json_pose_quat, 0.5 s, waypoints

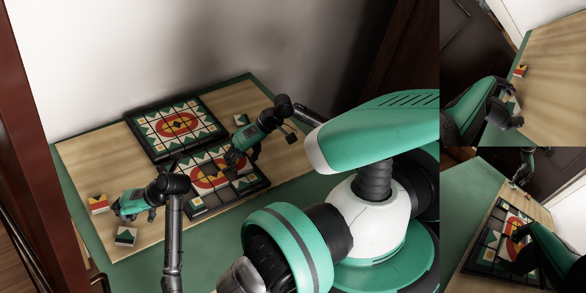R 481 -12 67, 1 1 -100, 18 98 2, 45, tips 15 17 124, 23 76 125, 6 77 125, -10 43 56, -22 41 51. L 453 346 74, 2 0 -100, -68 -73 -1, 57, tips 15 -11 125, 24 -83 126, 6 -83 125, -10 -40 66, -21 -40 59. Base. Camera -202 570 1070, 56 -40 -72, -52 -85 7
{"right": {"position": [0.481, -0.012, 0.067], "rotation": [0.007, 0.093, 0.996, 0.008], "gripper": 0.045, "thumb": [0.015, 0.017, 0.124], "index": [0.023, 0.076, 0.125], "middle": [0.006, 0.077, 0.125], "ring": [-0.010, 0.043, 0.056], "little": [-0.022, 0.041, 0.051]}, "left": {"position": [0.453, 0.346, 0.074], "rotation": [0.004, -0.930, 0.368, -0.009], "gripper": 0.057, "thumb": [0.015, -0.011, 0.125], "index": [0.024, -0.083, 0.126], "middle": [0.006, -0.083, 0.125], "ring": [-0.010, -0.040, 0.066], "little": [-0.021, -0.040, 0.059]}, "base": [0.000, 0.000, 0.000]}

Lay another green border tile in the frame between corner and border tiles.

{"right": {"position": [0.484, 0.015, 0.063], "rotation": [0.008, 0.001, 1.000, 0.009], "gripper": 0.030, "thumb": [0.016, 0.036, 0.120], "index": [0.022, 0.066, 0.123], "middle": [0.006, 0.067, 0.122], "ring": [-0.010, 0.042, 0.056], "little": [-0.021, 0.041, 0.051]}, "left": {"position": [0.442, 0.386, 0.053], "rotation": [0.004, -0.947, 0.322, -0.007], "little": [-0.021, -0.040, 0.060]}}
